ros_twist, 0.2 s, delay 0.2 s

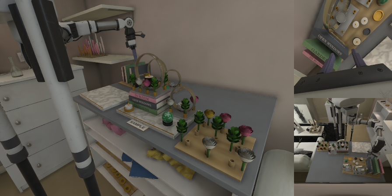R 846 -125 216, 12 -10 -99, -95 -30 -9, 53. Base. Camera -183 -471 351, 89 25 -39, 24 -97 -7

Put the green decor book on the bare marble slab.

twist: {linear: {x: 0.153, y: 0.081, z: -0.047}, angular: {x: -0.19, y: 0.04, z: 0.95}}
gripper: {position: 0.053}
cmd_vel: {linear: {x: 0.000, y: 0.000}, angular: {z: 0.00}}
